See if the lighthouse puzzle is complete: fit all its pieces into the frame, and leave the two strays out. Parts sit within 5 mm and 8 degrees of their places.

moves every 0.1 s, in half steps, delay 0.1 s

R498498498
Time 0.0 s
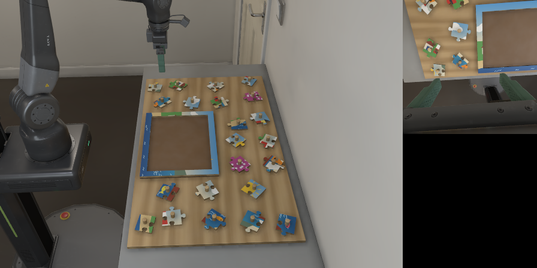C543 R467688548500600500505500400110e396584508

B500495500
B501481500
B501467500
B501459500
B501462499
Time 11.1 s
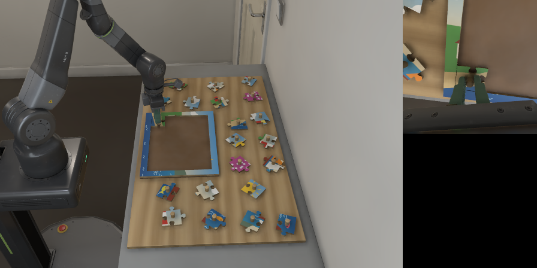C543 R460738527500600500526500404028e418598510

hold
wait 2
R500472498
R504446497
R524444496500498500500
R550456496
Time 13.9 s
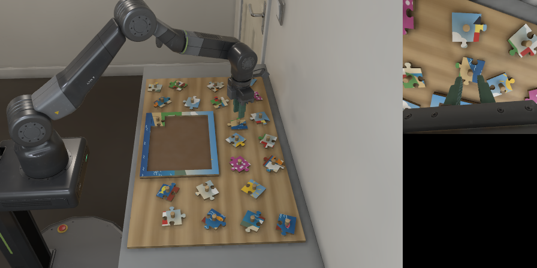C543 R535731523500600500540500408028e456628506

R498538498
R498522498
R500510498
R500502498
hold
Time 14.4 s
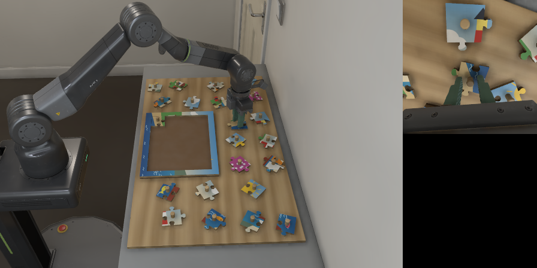C543 R535739523500600500540500408028e458631506

R498498498500500500473
hold
hold
hold
hold
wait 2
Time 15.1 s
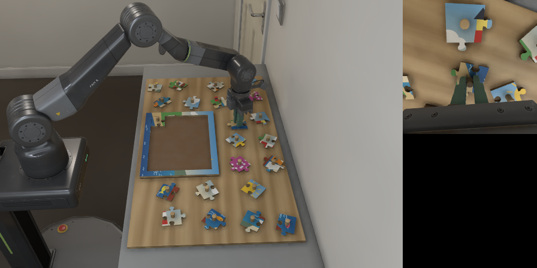C543 R535739523500600500540500408012e458631506

hold
R498466498
R493438497500502500500
R471442494500516500500
R442466491500536500500
R411480486500554500500
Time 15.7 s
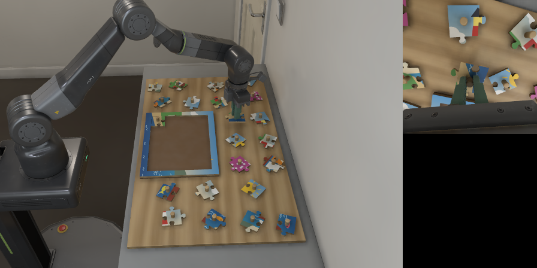C543 R529729522500600500527500404012e451621505

R388486481500568500500
R375490479500576500500
R371492478500580502500
R369496478500582502500
R369498478500582502500
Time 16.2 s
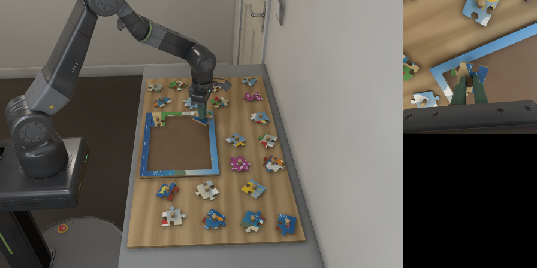C543 R495727518501600500457501410012e431602501

R373500479500578502500
R381502480500574500500
R400504483500562500500
R421506486500548502500
R448512490500534502500
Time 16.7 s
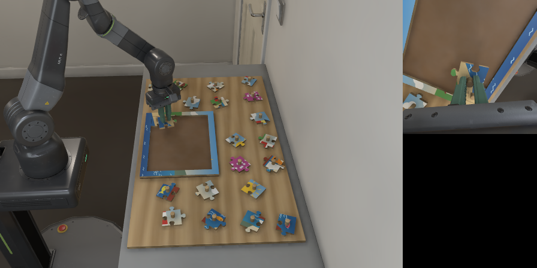C543 R465728514500600500412500453012e415592498

R471518494500520500500
R488532498500508500500
R496542499
R500528500
hold
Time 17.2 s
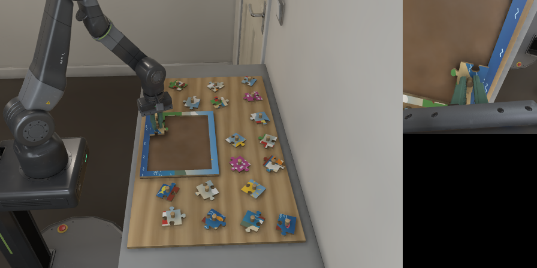C543 R462736514500600500408500461012e419595502

hold
hold
R500500498
R500502498
R500506498
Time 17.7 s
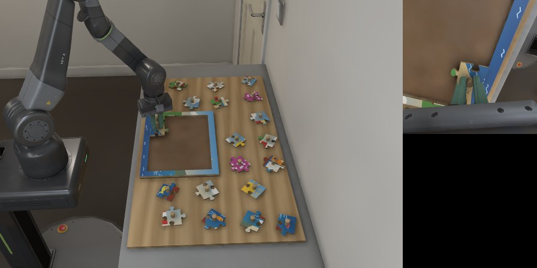C543 R462736513500600500408500461012e419596502

R498508498
R498508500
R498508500500502500500
hold
hold
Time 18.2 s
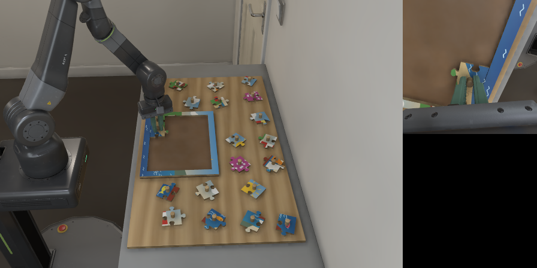C543 R462738514500600500408500461012e421597504

R498500498500500500515
hold
hold
hold
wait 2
R500472498
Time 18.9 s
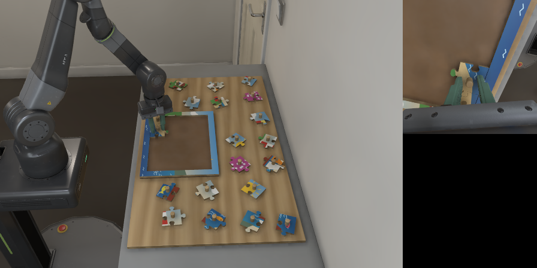C543 R461738514500600500408500461027e421597504

R501446494
R510446474
R524462450
R540474423
R550482405
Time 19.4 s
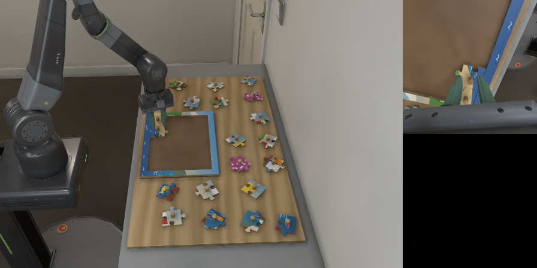C543 R465727506500600500408500461027e416591493

R556488392
R557490388
R559494385
R559496385
R559498385
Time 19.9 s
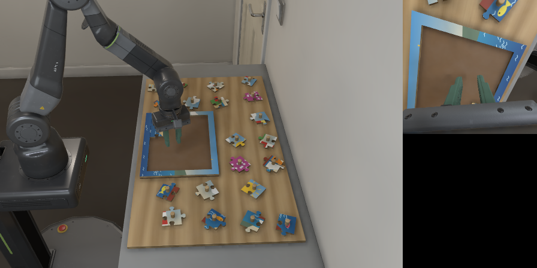C543 R481725476500600501408500462027e425593478

R559500385
R561500385
R559502385
R559504385
R557504388
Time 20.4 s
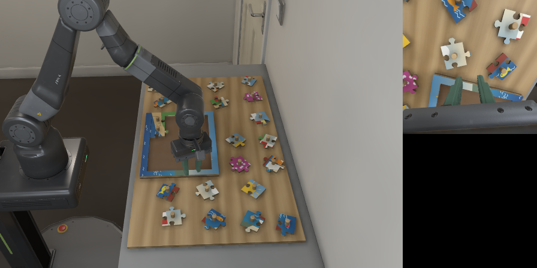C543 R497725444500600501408500461027e437600463

R553504397
R547506410
R534508434
R521510456
R509506480
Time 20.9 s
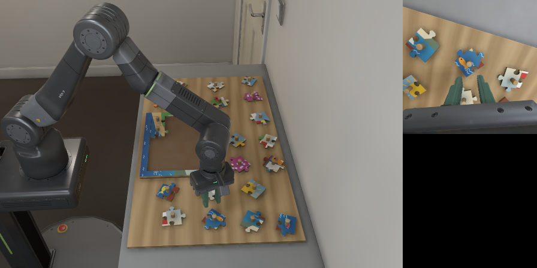C543 R509727418500600500408500461027e446609451

hold
R498498502
hold
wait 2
R498498502
R499498504
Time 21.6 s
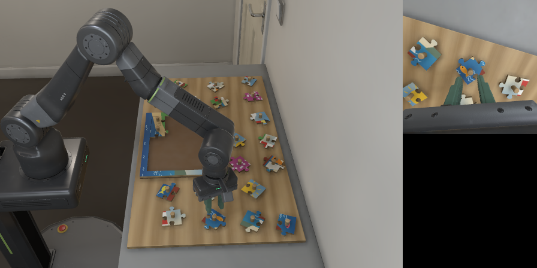C543 R510728418500600500408500461027e446610451

hold
R496498503
hold
hold
R498524498
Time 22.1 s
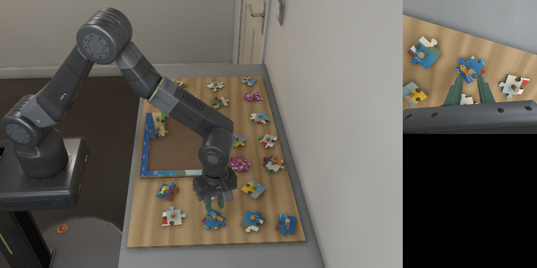C543 R510728418500600500408500461027e446610451

R497546496
R497550496
R498538500
R498524500
R498512500
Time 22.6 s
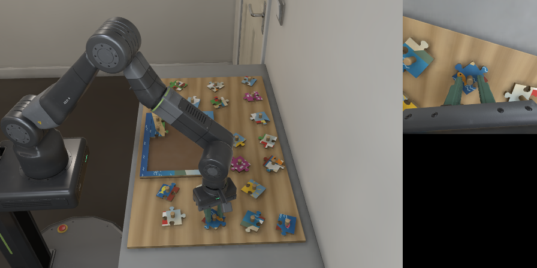C543 R510739417500600500408500461027e451615449

hold
hold
R498498502500500500473
hold
hold
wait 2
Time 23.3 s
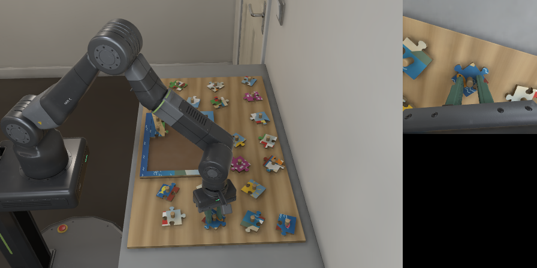C543 R510739417500600500408500461013e452615449

hold
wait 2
R498466500
R497438505500496500500
R484444525500482500500
R469468547500464500500
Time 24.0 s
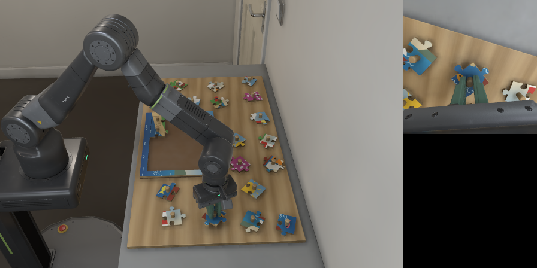C543 R509731418500600500409500459013e447610451

R457482572500444500500
R447488589500430500500
R439490601500422500500
R435492603500418500500
R435494603500416500500
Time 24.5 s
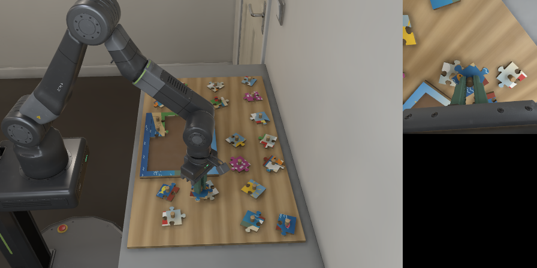C543 R496727441500600500450500414013e436599465

R436496605500416502500
R436498605500416502500
R436498605502416500500
R435498603502418500500
R437500601500418500500
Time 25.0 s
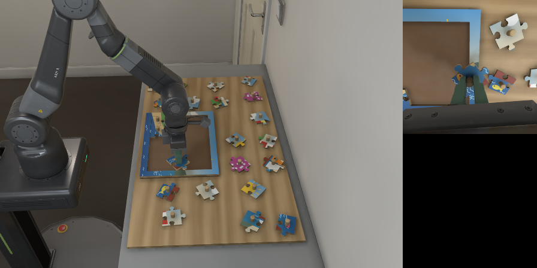C543 R479727470500600500528500404013e424592479

R439502599500420502500
R442504594502426502500
R452506578502438500500
R463506560500450500500
R476510540500466500500
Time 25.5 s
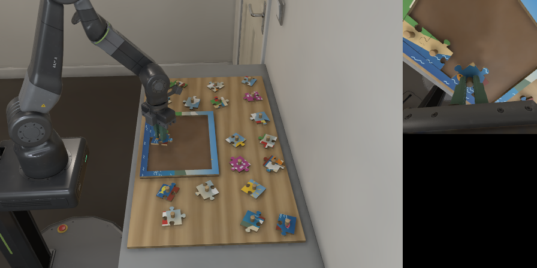C543 R465728495501600500583499444013e416590491

R485516523502482502500
R493530509502492502500
R498540500
R500528498
hold
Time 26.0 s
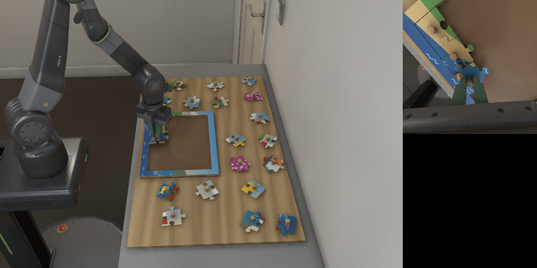C543 R462735500499600500590501455013e421594495

hold
hold
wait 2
R500500498
hold
hold
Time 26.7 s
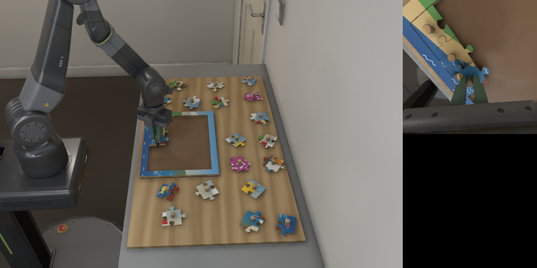C543 R462736500500600500589500455013e421594495

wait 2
R498500498
R497504496
R500508498
R500508498
R498508498
R498506498500502498500
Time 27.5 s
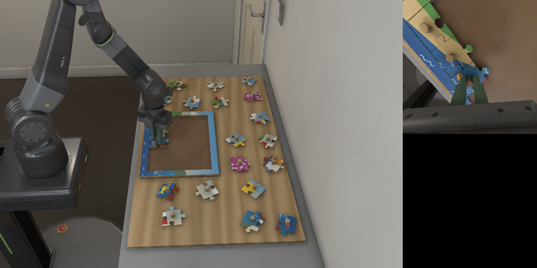C543 R462738500500600500589500455013e423595496

R498502500
R498500500500500500500
hold
hold
R500500498500500500515
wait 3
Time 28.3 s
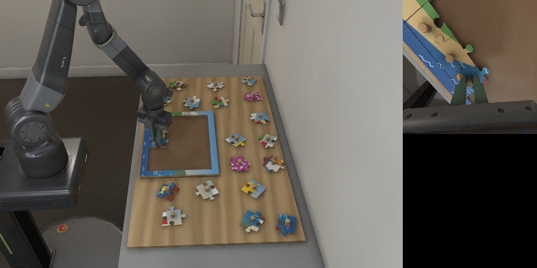C543 R462738500500600500589500455013e423596496

hold
hold
R498498500
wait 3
R498472498
R499446494500502500500
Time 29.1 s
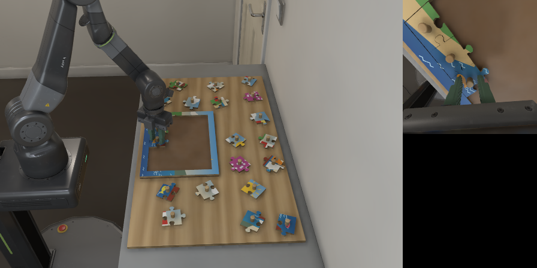C543 R462738500500600500589500455028e421594495

R504444475500510500500
R510456450500520500500
R517470427500532500500
R520480408500542500500
R524490395500546500500
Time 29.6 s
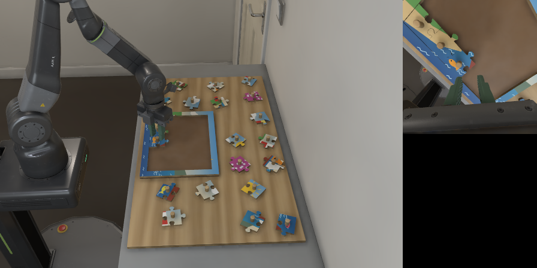C543 R466725484500600500576500435028e415589483

R525494391500548500500
R525498391498548500500
R525502391498548500500
R523506399498544500500
R521508412498540498500
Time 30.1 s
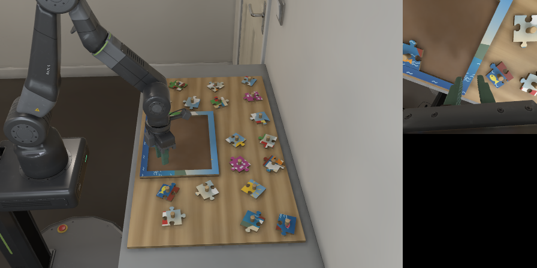C543 R472725457500600501543501410028e421591470

R516510433498530498500
R509514454500520500500
R504510477500510500500
hold
hold
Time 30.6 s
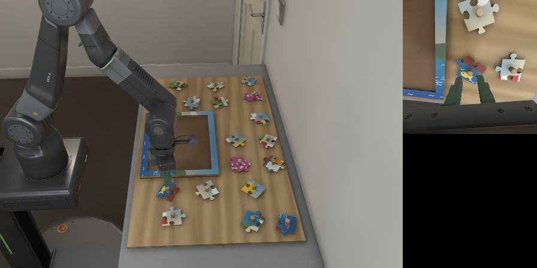C543 R475727444500600501524501403028e426593464

hold
hold
hold
R496498503
hold
hold
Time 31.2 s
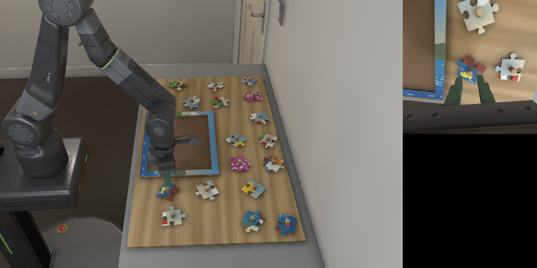C543 R474727444500600500524500403028e425593464

hold
R498526500
R498550500
R500550500
R500538500
R498524500
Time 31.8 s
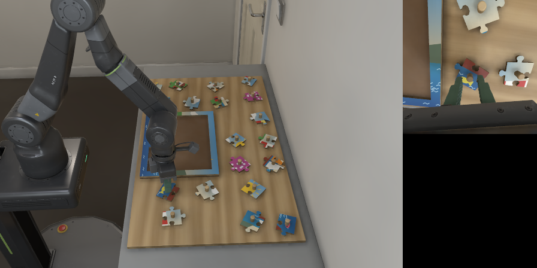C543 R474737444500600500524500403028e434598464

R496512501
R498504500
hold
hold
R498498500500500500473
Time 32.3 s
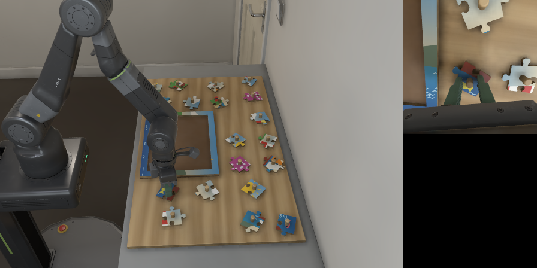C543 R474739444500600500524500403028e435599464

hold
hold
hold
hold
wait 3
R498466500
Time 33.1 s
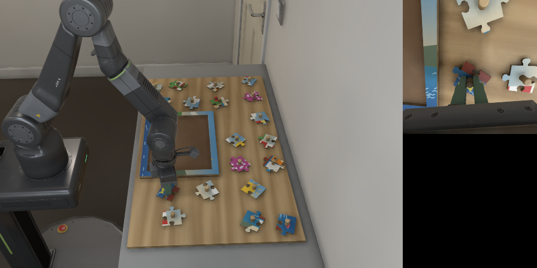C543 R474739444500600500524500403012e435599464

R497438505
R488442528500492500500
R481462558500484500500
R473478585500476500500
R466488605500470500500
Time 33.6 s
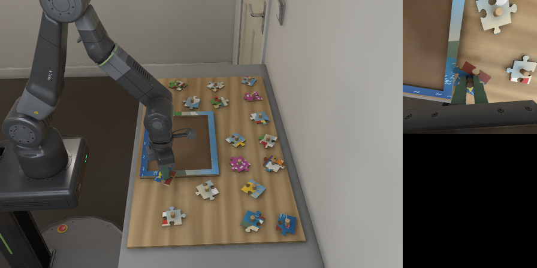C543 R471727455500600500535500406012e422591470

R463494615500468500500
R463498613500468500500
R468502594502472500500
R475506573502480502500
R483514549502486502500
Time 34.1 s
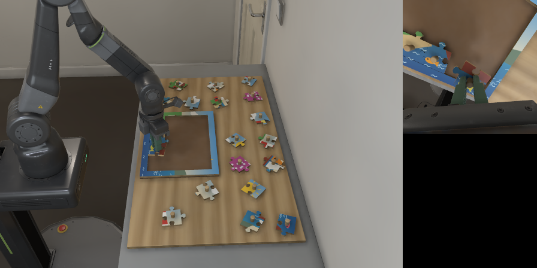C543 R463727483500600499558499419012e416589484

R491522530502492500500
R496534513
R498542502500498500500
R500528498
R500508498
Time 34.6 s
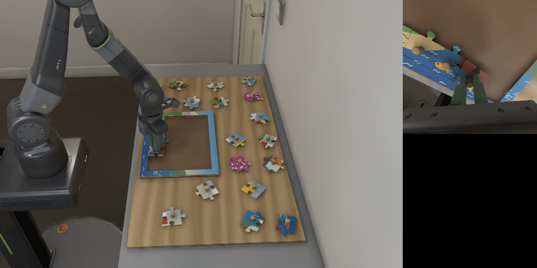C543 R462736487500600500562500421012e423593489

hold
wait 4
R500500498
hold
hold
hold
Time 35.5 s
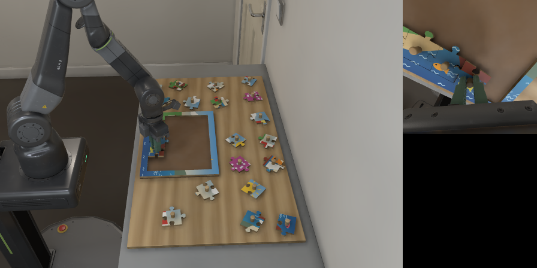C543 R462736487500600500562500421012e423593489

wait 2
R498502498
R498506498
R498510498
R498510500500502500500
R498506500
hold
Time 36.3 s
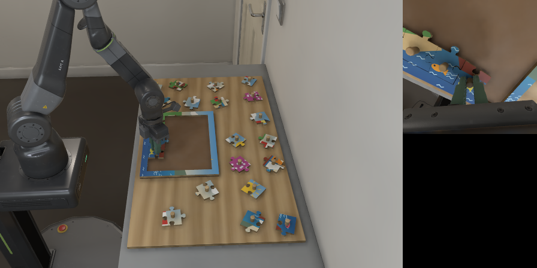C543 R462738487500600500561500421012e425595489

hold
R498500498500500500515
hold
hold
hold
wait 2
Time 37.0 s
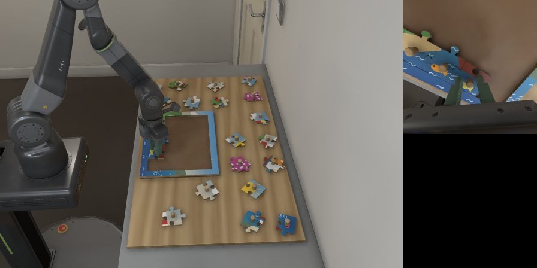C543 R462738487500600500561500421027e425595489

R500498500
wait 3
R498472498
R501446496
R520448483500504500500
R545464467500508500500
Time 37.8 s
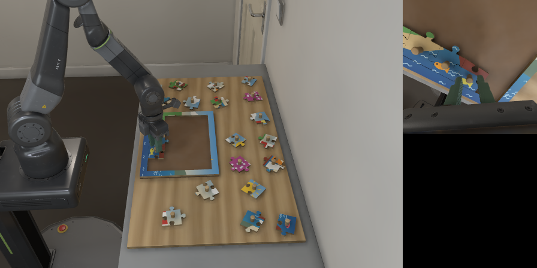C543 R463731486500600500561500421027e419591486

R571476450500510500500
R587482438500512500500
R598488428500514500500
R604490425500516498500
R606492425500516498500
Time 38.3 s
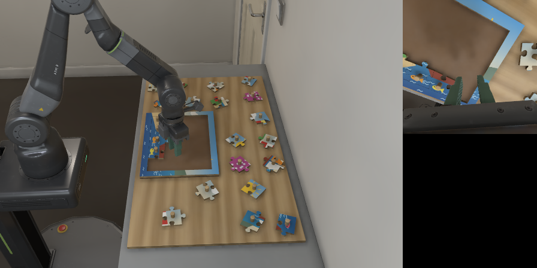C543 R485725469500600500551501414027e430595476

R604494425500516498500
R604496425500516498500
R604496425500516498500
R604498425500516498500
R604500425500516498500
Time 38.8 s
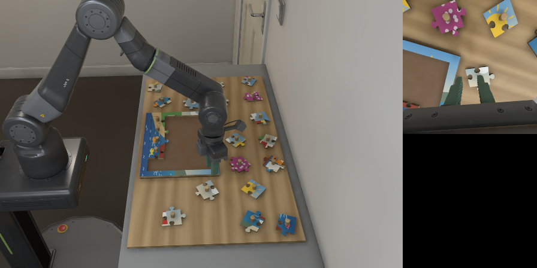C543 R515724448500600501537501407027e447608465

R604500425500516498500
R604502425500516498500
R604502427498514498500
R604502427498514498500
R597502432500514498500
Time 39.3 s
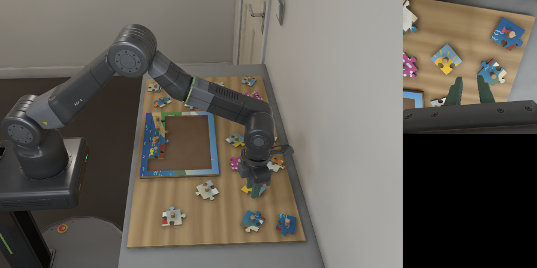C543 R544725426500600500523500403027e465632454

R586504440500514498500
R564506458500510498500
R542506471499506496500
R520502487
hold
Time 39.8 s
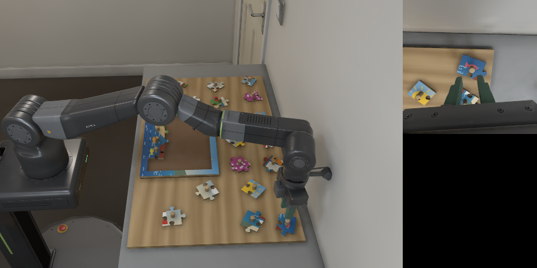C543 R562727413501600500514500401027e475657447

hold
R498498502500500500500
R498498502
hold
hold
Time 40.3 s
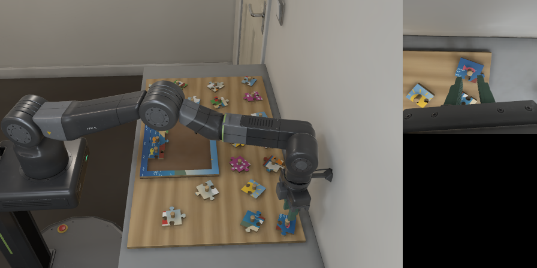C543 R562727413502600501514500401027e475657447

hold
R496498503
R495496505
hold
hold
hold
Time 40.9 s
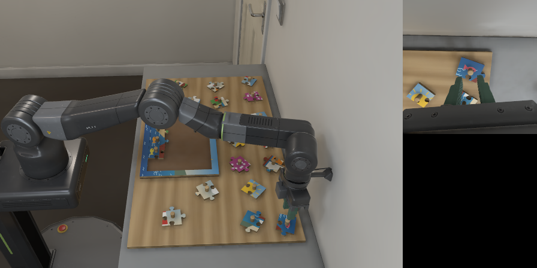C543 R562727413502600500514500401027e475656448

R498526500
R500550500500500502500
R500552500
R498538500
R496522503
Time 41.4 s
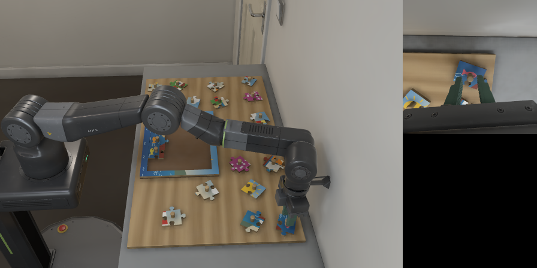C543 R562737413501600501514501401027e477662447

R496510503
R498504502
hold
hold
R498496500498500500473
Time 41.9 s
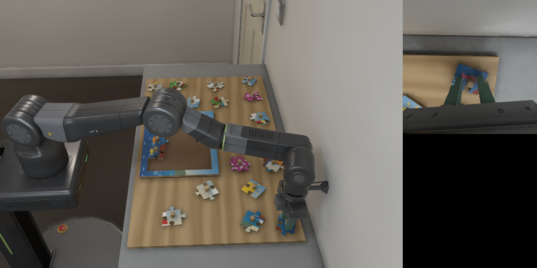C543 R562739413501600501514501401027e477663447

hold
R496498503
hold
hold
hold
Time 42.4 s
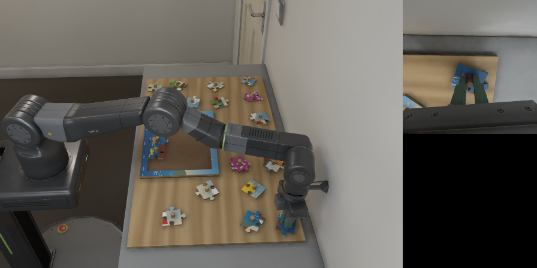C543 R562739413500600500514500401013e477663447

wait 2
R498466502
R495438505500504500500
R474444514500520498500
R448470528500538500500
R424480544500558500500
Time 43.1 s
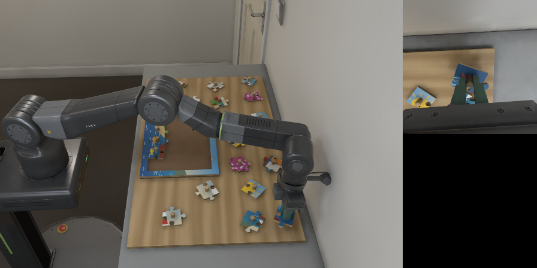C543 R557729416501600500499500400013e472647449

R407486553500572500500
R394488559500582502500
R387492564502588502500
R383496565502590502500
R383496565500592502500
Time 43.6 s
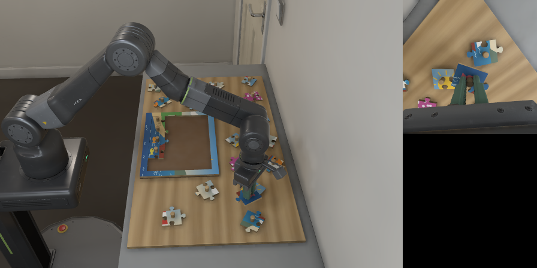C543 R529727433501600500428501430013e455617459

R383496565500592502500
R383498565500592502500
R385500565500592502500
R385500565502590502500
R385500565502590500500
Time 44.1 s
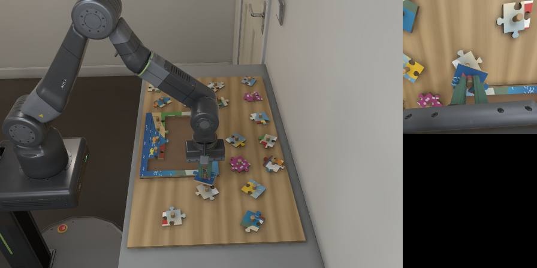C543 R497727451500600500401500510013e436600468

R386500562500592500500
R390502562500588502500
R396504559502584502500
R412504548502572502500
R431504537500556500500
